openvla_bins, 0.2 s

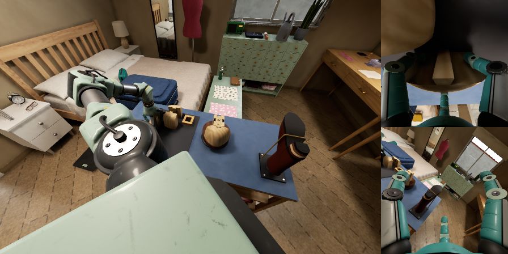R 462 120 157, -11 -70 70, 99 -13 3, 142, tips 0 -82 147, 71 41 147, -71 41 147. L -244 -34 859, 0 66 75, 21 74 -64, 85, tips 0 51 147, 44 -25 147, -43 -25 146. Base. Head 58 49. Camera 687, 0 -66 -76

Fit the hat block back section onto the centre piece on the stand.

128 128 128 128 128 128 255 128 128 128 128 128 128 128 128 128 128 128 128 128 128 128 129 128 126 128 127 129 128 135 132 130 128 128 128 128 128
